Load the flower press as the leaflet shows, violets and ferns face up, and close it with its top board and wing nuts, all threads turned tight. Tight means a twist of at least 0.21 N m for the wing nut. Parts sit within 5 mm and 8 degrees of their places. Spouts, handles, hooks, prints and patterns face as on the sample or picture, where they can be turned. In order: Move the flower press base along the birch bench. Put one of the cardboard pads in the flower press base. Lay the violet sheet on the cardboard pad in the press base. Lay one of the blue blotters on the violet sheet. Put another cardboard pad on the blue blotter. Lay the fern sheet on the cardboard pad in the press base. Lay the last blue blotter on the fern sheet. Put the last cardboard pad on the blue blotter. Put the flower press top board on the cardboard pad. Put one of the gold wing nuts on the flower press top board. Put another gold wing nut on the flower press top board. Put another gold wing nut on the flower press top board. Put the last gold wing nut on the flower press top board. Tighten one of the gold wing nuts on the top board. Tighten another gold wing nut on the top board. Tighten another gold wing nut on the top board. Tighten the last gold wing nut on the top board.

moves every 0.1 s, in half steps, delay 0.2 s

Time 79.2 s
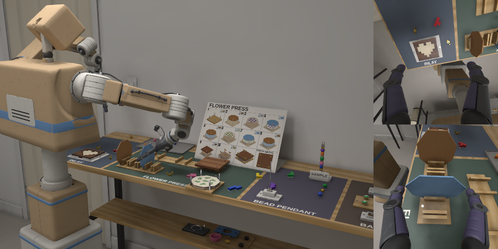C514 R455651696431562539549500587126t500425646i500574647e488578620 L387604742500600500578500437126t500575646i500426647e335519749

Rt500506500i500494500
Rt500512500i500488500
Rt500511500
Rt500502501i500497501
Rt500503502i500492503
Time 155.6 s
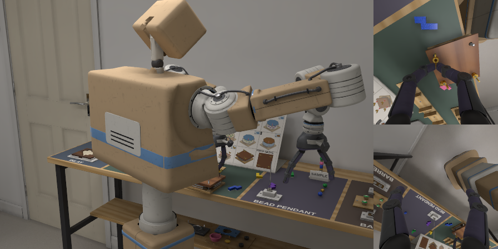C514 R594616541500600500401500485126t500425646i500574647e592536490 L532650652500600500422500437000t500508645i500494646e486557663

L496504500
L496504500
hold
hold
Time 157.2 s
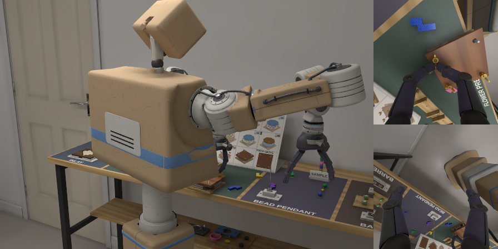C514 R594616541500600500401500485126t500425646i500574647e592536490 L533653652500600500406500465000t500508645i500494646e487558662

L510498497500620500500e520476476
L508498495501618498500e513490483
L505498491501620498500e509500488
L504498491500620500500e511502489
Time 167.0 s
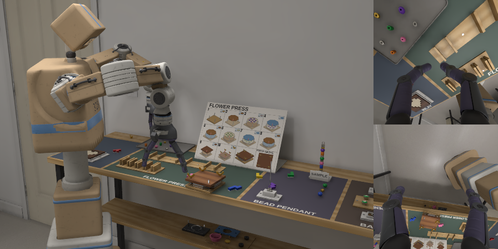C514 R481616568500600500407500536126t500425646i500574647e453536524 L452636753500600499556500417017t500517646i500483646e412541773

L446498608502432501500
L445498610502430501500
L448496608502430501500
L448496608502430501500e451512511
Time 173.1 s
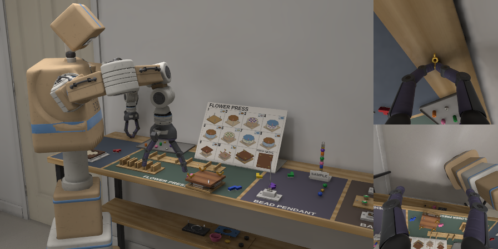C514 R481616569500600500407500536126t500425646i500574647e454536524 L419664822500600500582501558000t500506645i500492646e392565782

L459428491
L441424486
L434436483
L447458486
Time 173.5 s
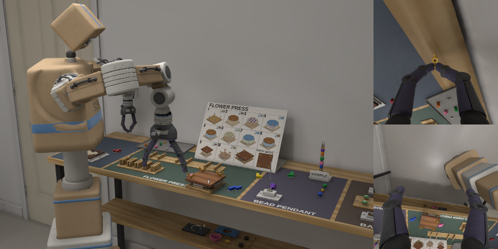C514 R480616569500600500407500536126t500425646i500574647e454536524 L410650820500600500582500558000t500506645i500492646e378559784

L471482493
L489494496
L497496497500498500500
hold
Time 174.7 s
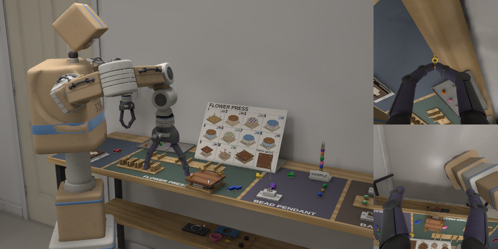C514 R485616554500600500409500541126t500425646i500574647e456536510 L421647808500600500584500554000t500506645i500492646e384558774

B528446466
B526450469
B521459474
B515472482
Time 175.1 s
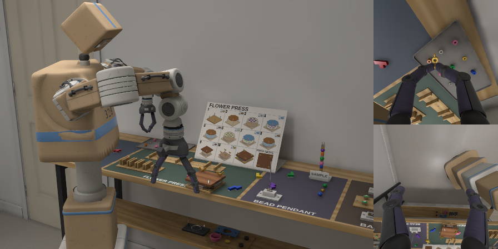C514 R492616524500600500413500550126t500425646i500574647e458536485 L453647783499600500589500545000t500506645i500492646e412558754

B508484490
hold
hold
hold
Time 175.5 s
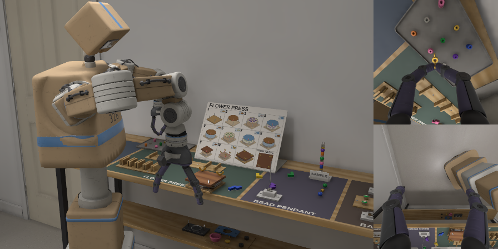C514 R493616513500600501415500553126t500425646i500574647e458536475 L463646773500600500591500542000t500506645i500492646e422558746

hold
hold
hold
hold
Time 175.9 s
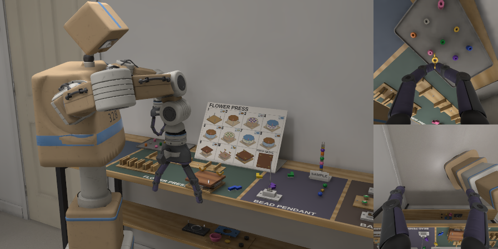C514 R493616514500600500415500553126t500425646i500574647e458536475 L463647774500600500591500542000t500506645i500492646e422558746

hold
hold
hold
L503486497500498500500
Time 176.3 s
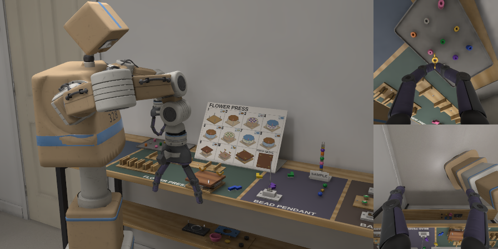C514 R492616514500600500415500553126t500425646i500574647e458536475 L462647774500600500591500542000t500506645i500492646e422558746

L513476494500494500500
L535472488500484500500
L558474482500472500500
L581484469500460500500
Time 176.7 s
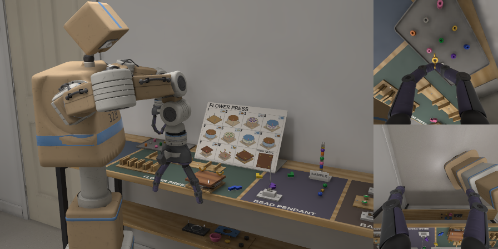C514 R492616514500600500415500553126t500425646i500574647e458536475 L466643773500600500588500547000t500506645i500492646e424557746

L593492454502450501500
L589496440500444500500
L578496429500442500500e564492478
L563496419501442498500e545488483
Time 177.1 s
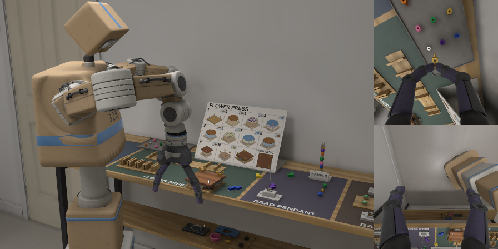C514 R493616514500600500415500553126t500425646i500574647e458536475 L487642763499600500563501578000t500506645i500492646e440556742

L551496412501442498500e534488485
L539496404500442500500e533492487
L534496395500440500500e534492485
L525496390498440499500e529494485
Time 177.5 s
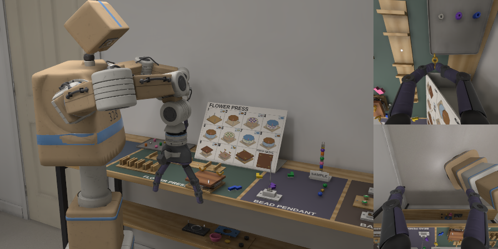C514 R492616514500600500415500553126t500425646i500574647e458536475 L497642747500600501532500595000t500506645i500492646e447554739

L517496384498440499500e532490482
L510496380498440499500e536490478
L507496376498440499500e543488472
L500498376497440501500e550492464
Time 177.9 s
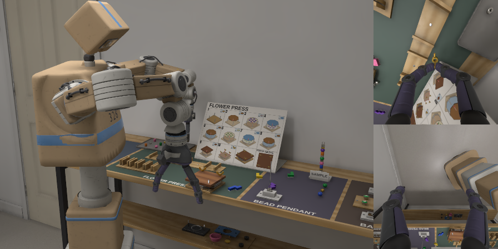C514 R493616514500600500415500553126t500425646i500574647e458535475 L502642720500600501484499599000t500506645i500492646e454552735

L500496371497440501500e558488454
L500498371498440499500e561490446
L500498371500440500500e564496439
L500496371497440501500e564498428
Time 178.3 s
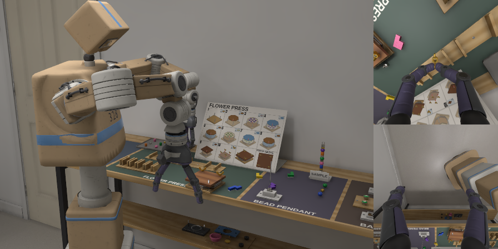C514 R493616514500600500415500553126t500425646i500574647e458536475 L502642696500600501449499586000t500506645i500492646e465550727

L504496373497440501500e565492414
L511498378498440499500e561498408
L514498379498440499500e556504406
L519498383498440499500e547498400
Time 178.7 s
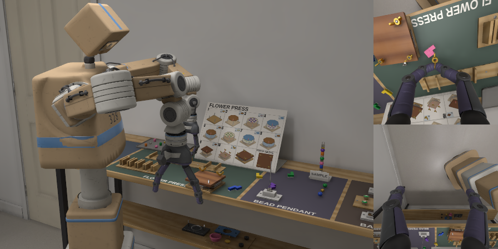C514 R493616514500600500415500553126t500425646i500574647e458536475 L504642670500600501418499557000t500506645i500492646e478548710

L527498390500442500500e539498393
L538498401500444500500
L543496410498446499500
L541496426499454497500
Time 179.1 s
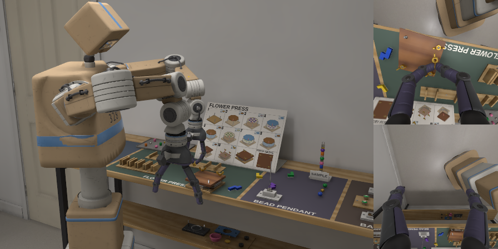C514 R493616513500600500415500553126t500425646i500574647e458536475 L510642646499600501402499519000t500506645i500492646e487549688

L534500451499466497500
L523516474499480497500
L511530489499490497500
L503532499
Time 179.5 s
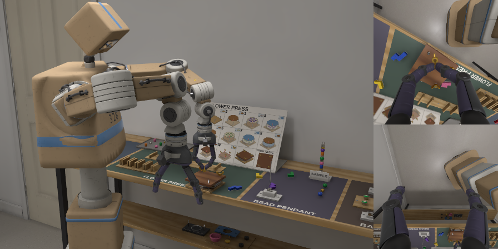C514 R493616513500600500415500553126t500425646i500574647e458536475 L518644634499600500400499492000t500506645i500492646e489553674

L499522502
L497512503500500500500
hold
hold
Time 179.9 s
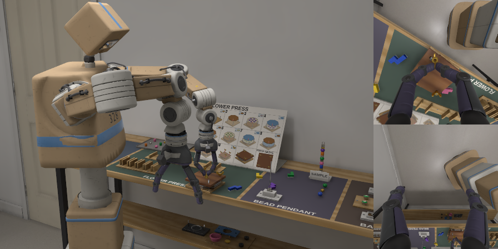C514 R493616513500600500415500553126t500425646i500574647e458536475 L519649633500600500400500491000t500506645i500492646e489557672

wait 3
L496498505
hold
hold
L499498504
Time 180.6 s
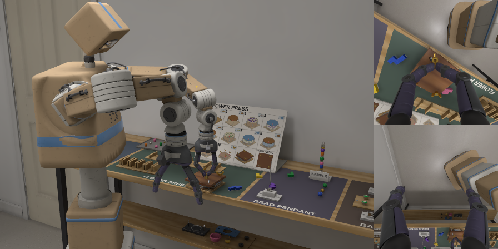C514 R493616513500600500415500553126t500425646i500574647e458536475 L519649634500600500400500491000t500506645i500492646e489557673

hold
L497498503
hold
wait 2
L504498506
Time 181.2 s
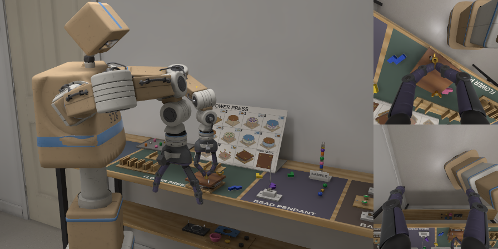C514 R493616513500600500415500553126t500425646i500574647e458536475 L519649634500600500400500491000t500506645i500492646e489557673

L512500509
L510504508
L506506507
L500506504
L499504502
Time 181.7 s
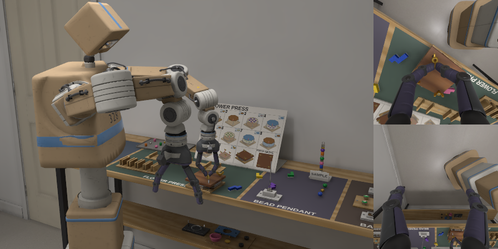C514 R493616513500600500415500553126t500425646i500574647e458536475 L521650635499600500400499491000t500506645i500492646e489557672

L497504501
L497504503
L497502503
hold
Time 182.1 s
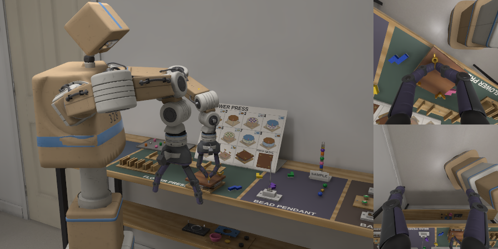C514 R493616513500600500415500553126t500425646i500574647e458536475 L521651635499600500400500491000t500506645i500492646e489558672

hold
L497498503
hold
L495500502
L496498500
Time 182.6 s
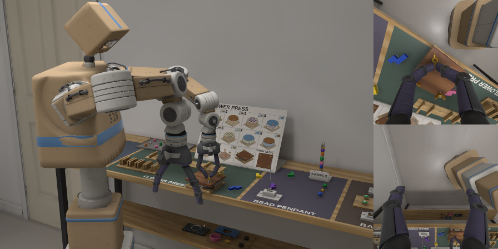C514 R493616513500600500415500553126t500425646i500574647e458536475 L521651635500600500400500491000t500506645i500492646e489559672

hold
L498496499
L500498500
L500498504
